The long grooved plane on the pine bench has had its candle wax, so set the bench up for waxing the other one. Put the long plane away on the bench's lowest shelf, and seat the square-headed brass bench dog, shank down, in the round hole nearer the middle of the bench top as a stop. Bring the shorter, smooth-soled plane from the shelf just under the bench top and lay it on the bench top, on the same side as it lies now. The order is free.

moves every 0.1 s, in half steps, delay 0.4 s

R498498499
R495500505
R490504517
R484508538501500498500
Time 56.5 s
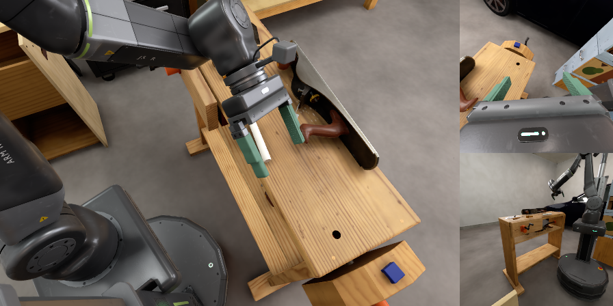C562 R521602300544560433437468430110e438511295

R477512560501500496500
R469518581501500496500
R461524598503500495500
R458524608504500493500
R456524610504502493500
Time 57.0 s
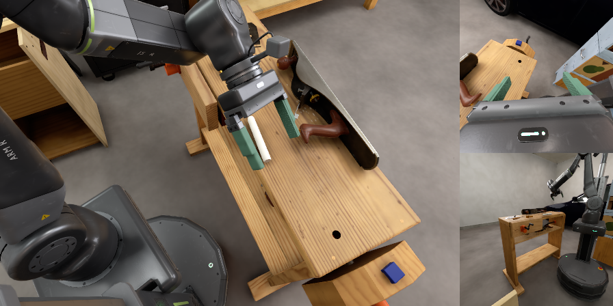C562 R519603305544560433436469430110e439511298

R456526610506504492500
R456526610508506492492
R458526609508508492500
R458526609510510491460
R458526609512510490460
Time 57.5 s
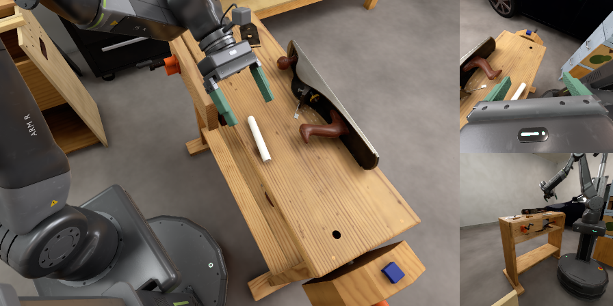C562 R509609333547559434434474429110e438517313

R456526608514510490460
R456526608514512490460
R458526608516514491474
R458526609518514491500
R458526609521514492500
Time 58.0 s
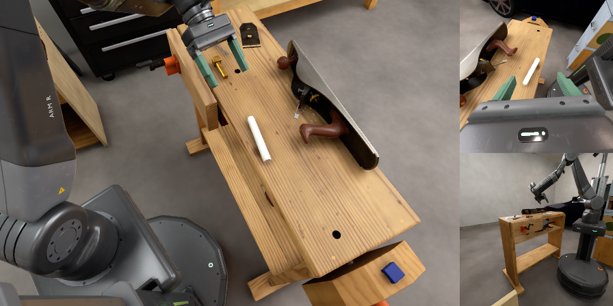C562 R498616362547560436427486433076e436527333

R456528610521516492500
R458528608521516494500
R461526598521516494500
R466522586520514497500
R474516563516510498500
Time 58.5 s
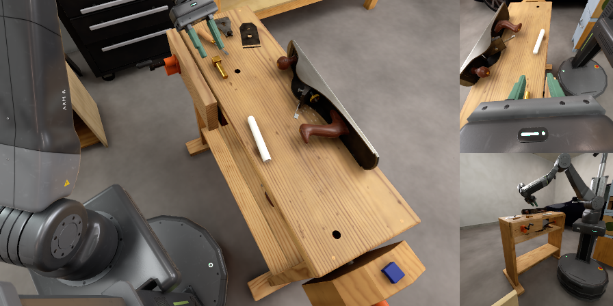C562 R486624392545566440418503443044e432541350

R484510540512506497500
R493502519508504498500
hold
R499498498
hold
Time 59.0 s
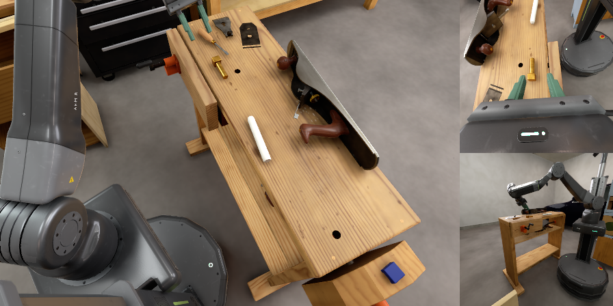C562 R477630415540573445412514455044e428557363

hold
hold
hold
R501496496
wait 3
R505508495
R514518492
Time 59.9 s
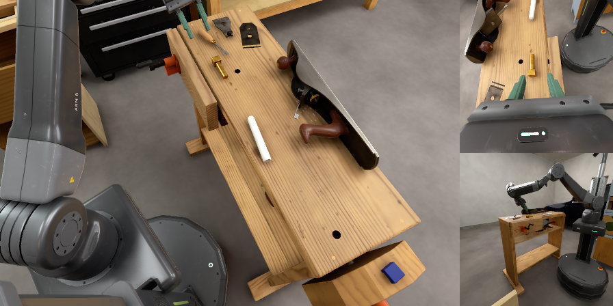C562 R476630417540575447412516456044e427559364

R526534490500502500500
R534548488
R533552484500502500500
R528548482500502500500
R520542484
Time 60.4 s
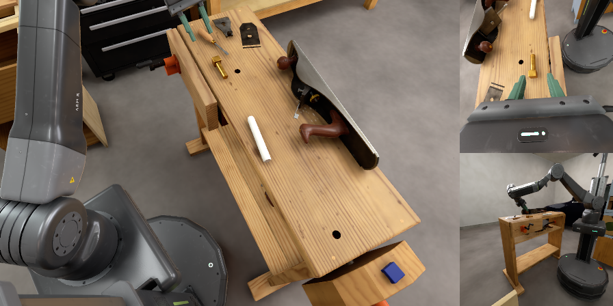C562 R479633416540575447412516456044e428559365

R514534484
R510526485
R509520487
R504512493
hold
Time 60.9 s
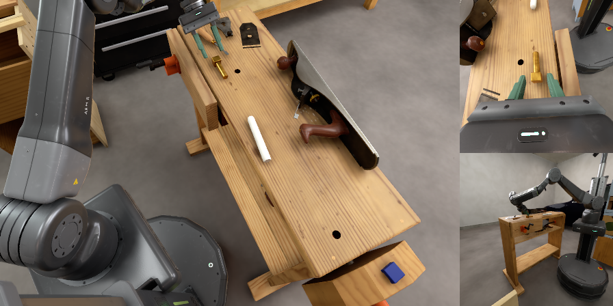C562 R486646413539574446411516458044e433564366

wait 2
R499498496500500500460
R499498496500500500460
R499498498500500500460
hold
R501498498500500500460
R501498496500500500475
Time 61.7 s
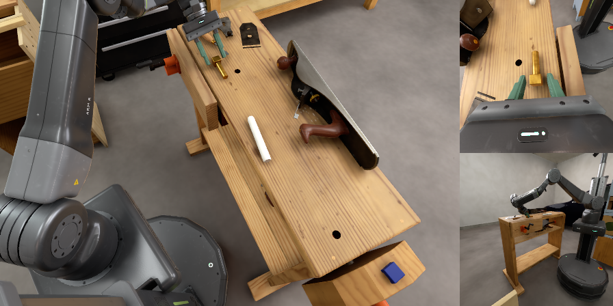C562 R487650411539574446411516458044e434565367

hold
hold
R499498498
hold
hold
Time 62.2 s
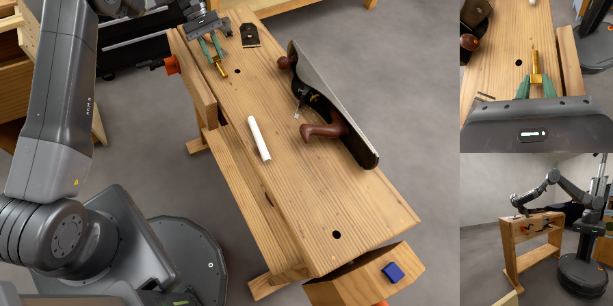C562 R487650411539574445411515458024e435565367

hold
R499498498502500499500
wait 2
R503488497
R507476496
R510458493
R512446492
R512450492
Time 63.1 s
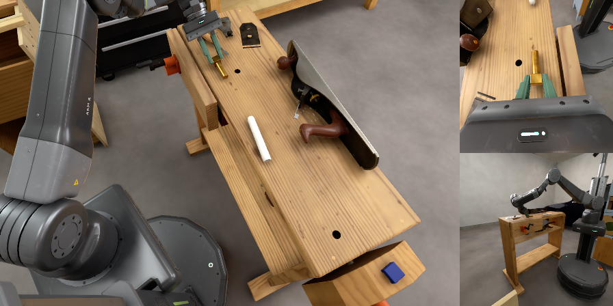C562 R487650411539574446411516458024e435565367

R509466493
R503482497
hold
hold
hold
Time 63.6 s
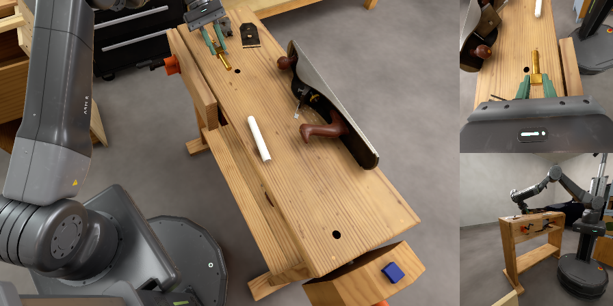C562 R490640410539575446411516458024e436560364

R501496496501502496500
R503494495504506493500
R503492497511512487500
R505490495517518479500
R509488493523526471500
R510484493530532465500
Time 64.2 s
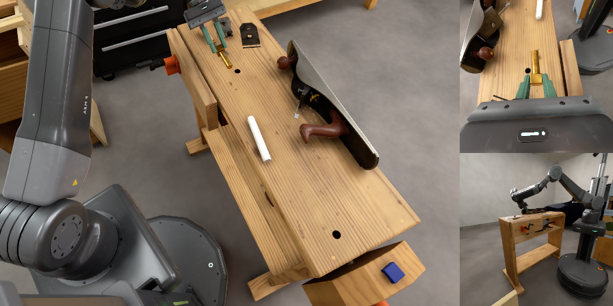C562 R491639410539574446411517458024e436559363

R510486493533534464500
R510486493535534463500
R510486493535534463500
R512486492538536464500
R510486493540536466500
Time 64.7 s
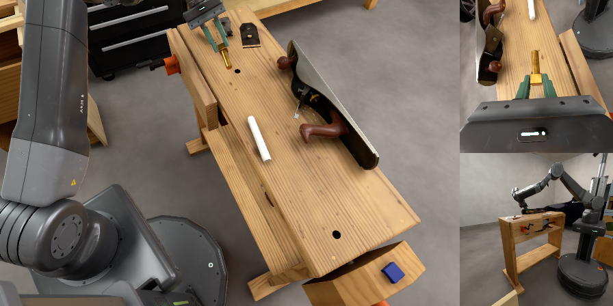C562 R493636409545574451411542481024e435554360

R512488492541536468500
R510488493543534469500
R510490493544534471500
R510490491544534473500
R512492492545536475500
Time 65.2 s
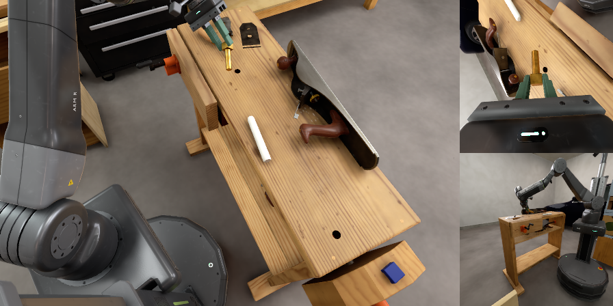C562 R496634408555573460431567527024e434548356

R512492492547536476500
R510494493548536478500
R508496492548534480500
R510496493549534482500
R510496493550534484500
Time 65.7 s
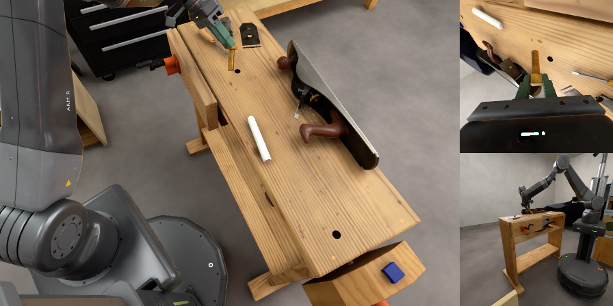C562 R499632406563572471464561571024e433542351

R509498493548532486500
R507500494540528489500
R505506495531522491500
R503514495517514495500
R501520496508506498500
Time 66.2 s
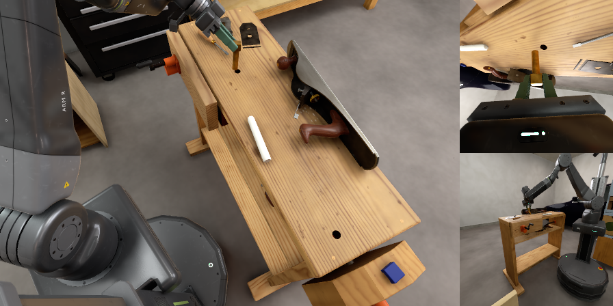C562 R502631405568571482500525597024e434538346

R499514498
R499504498
hold
hold
hold
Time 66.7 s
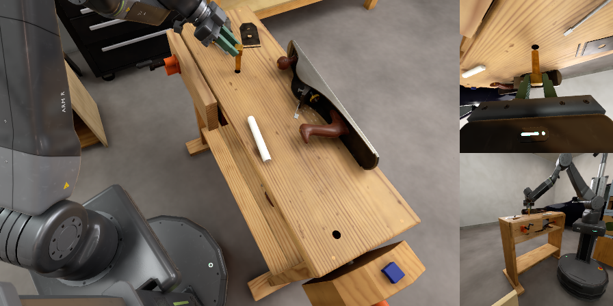C562 R503635404570571487517501599024e435537346

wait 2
R491500498501500498500
R487502499501500496500
R492504500
R499504498
R503502497
R503500497
R503502497
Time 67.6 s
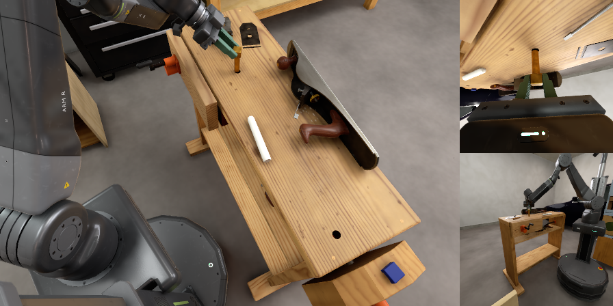C562 R502636404571570488517500599024e434538346

R503504497
R501506498
R501508498
hold
hold
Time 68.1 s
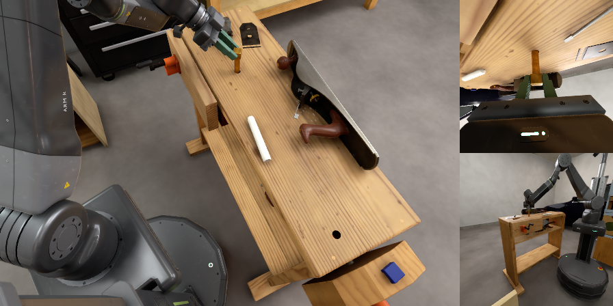C562 R502637405571570487517500599024e435538347

R501504498
R501498498
R503496497
R506494498
R501496498
R499500498
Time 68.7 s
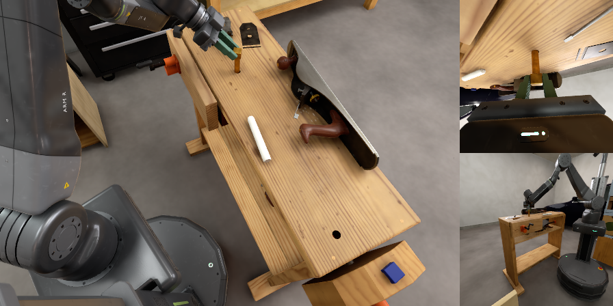C562 R503637405571569487517501599024e435539347

R499506498
R499508498
hold
hold
R499502498
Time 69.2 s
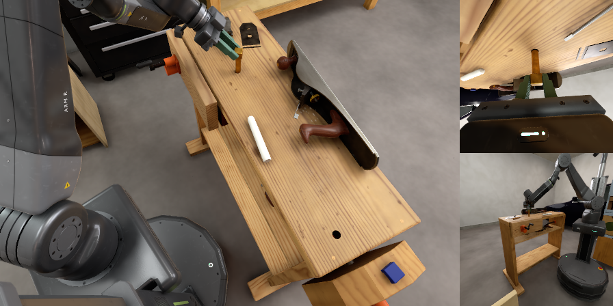C562 R503637405571569487517500599024e435538347

R499498498
R498496499
R496494499
R496496499
R498500499
R499506498
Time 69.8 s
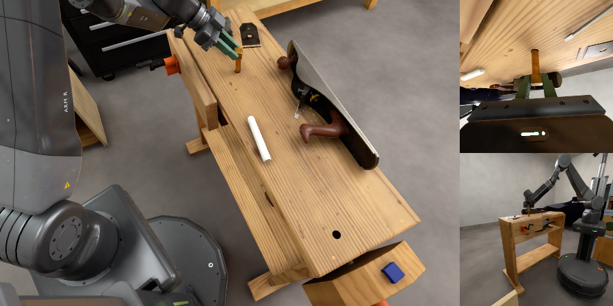C562 R503637405571569487517501599024e435539347

R499508498
hold
hold
R501504498
R501498498
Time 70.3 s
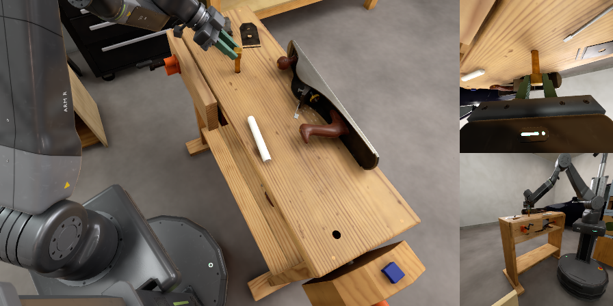C562 R503637405571569487517500599024e435539347

R503496497
R503494497
R503496495
R501500496
R499506498
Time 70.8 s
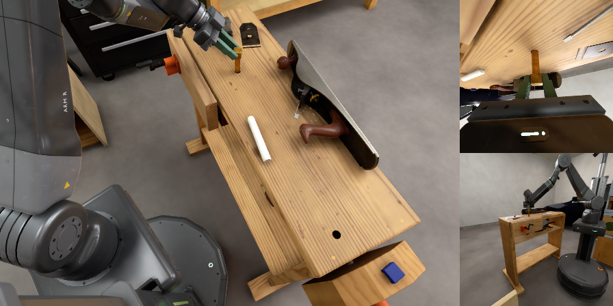C562 R503637405571570487517500599024e435539347

R498508499
hold
hold
hold
R499504498
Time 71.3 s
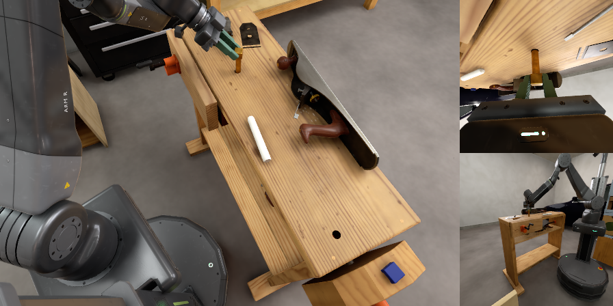C562 R503637405571569487517501599024e435539347

R499502498
R499500498
R498500499
hold
R496500499
hold
R496500499
R498500499
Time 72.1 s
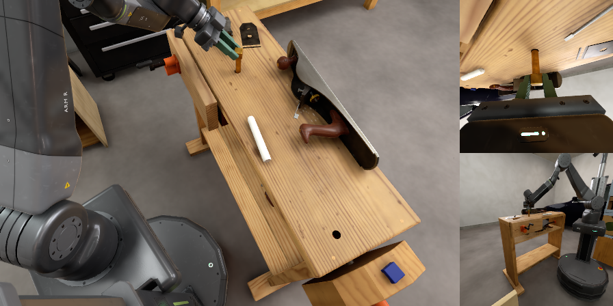C562 R503637405571569487517501599024e435539347

R498498499
R499502498
R499504498
hold
hold
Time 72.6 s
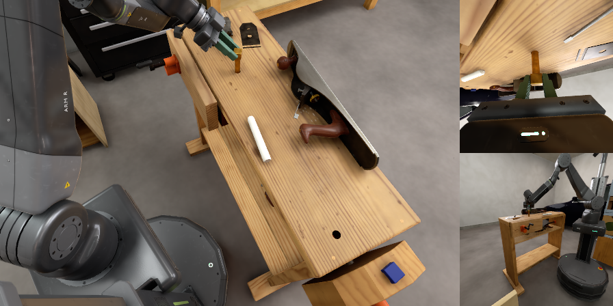C562 R503638405571570487517500599024e435539347

hold
R499508498
R501522498
R501534498
R499540496
R499540496
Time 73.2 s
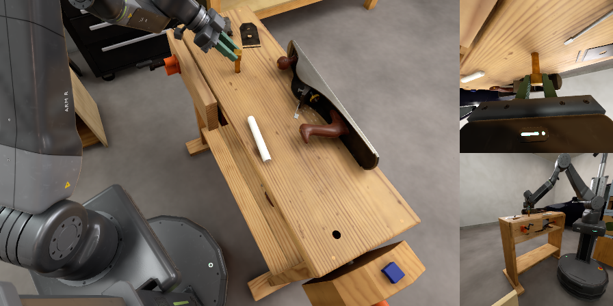C562 R503639405571569487517500599024e435539348

R499536498
R499526498
R499516498
R499506496
hold
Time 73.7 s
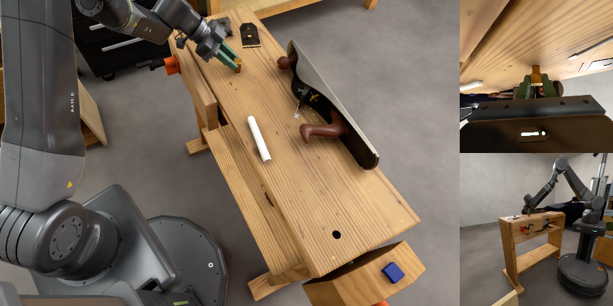C562 R503648405571569487517500599024e436544352

hold
R499502498500500500521
hold
hold
hold
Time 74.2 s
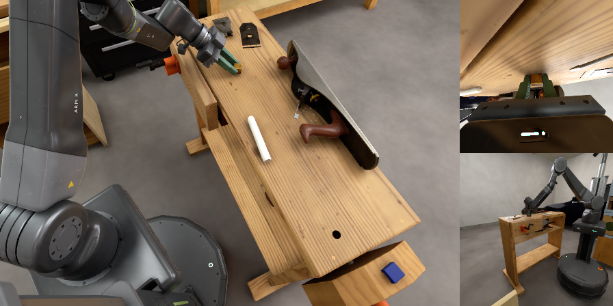C562 R503652405571569488517500599024e437546354

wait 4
R498488499
R494472500
R487446499
R489426497500502500500
R512422484499514498500
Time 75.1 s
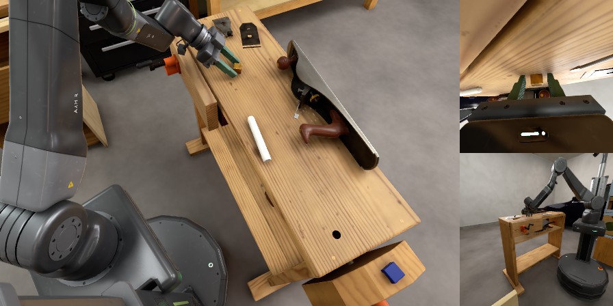C562 R503652405571569488517500599045e437546354

R543432469497528497500
R571450457496540495500
R583462450496546495503
R589470446496550495500
R588470444497550497540
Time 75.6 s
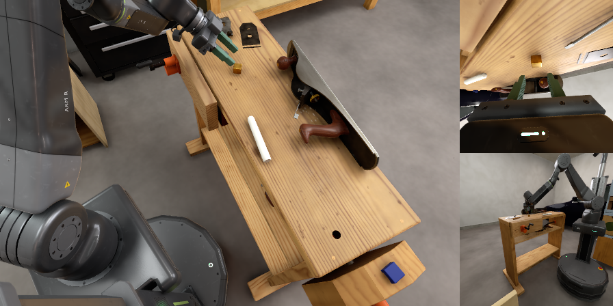C562 R502638404571569485521500598045e435539348

R586474445498550499540
R587478447500550500540
R585482449504550501522
R583484450506550500500
R575488456506544500500
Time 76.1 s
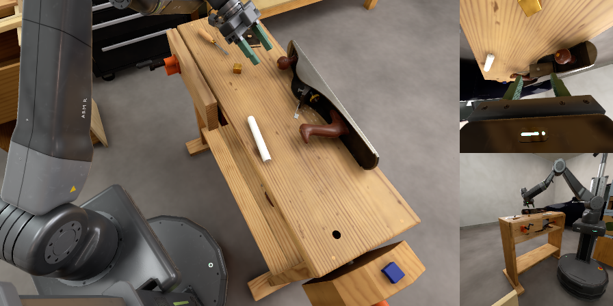C562 R524628391560566455559502581069e448545349

R563494464506536500500
R542496474504524501500
R524496483504514501500
R510496493502506499500
hold
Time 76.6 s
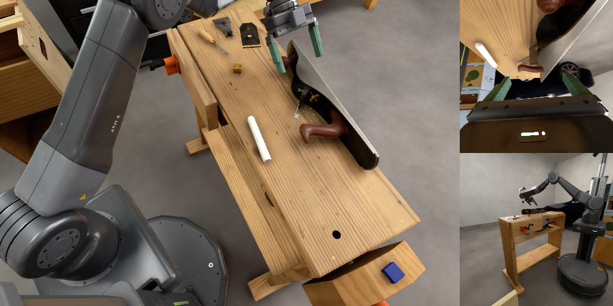C562 R546624379534569436588501547110e467560350

R498500499
hold
hold
hold
hold
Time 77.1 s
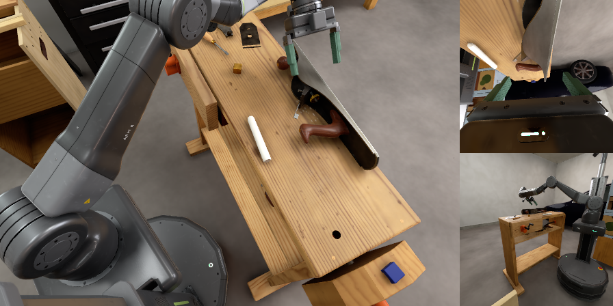C562 R553623375525571434594500535110e474567350

hold
R498498501
R496498501
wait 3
R500510494
R501526489500500500496
